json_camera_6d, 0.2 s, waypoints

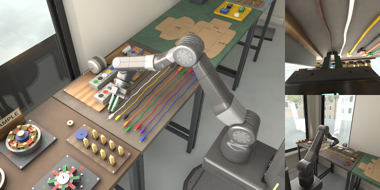R -154 67 1359, -39 92 10, 82 39 -43, 11. Base. Camera 1839, -3 -71 -71
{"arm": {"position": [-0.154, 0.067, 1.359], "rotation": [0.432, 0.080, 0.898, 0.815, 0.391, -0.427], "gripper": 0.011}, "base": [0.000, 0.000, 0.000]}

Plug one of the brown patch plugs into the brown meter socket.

{"arm": {"position": [-0.155, 0.056, 1.354], "rotation": [0.412, 0.042, 0.910, 0.831, 0.394, -0.394], "gripper": 0.000}, "base": [0.000, 0.000, 0.000]}
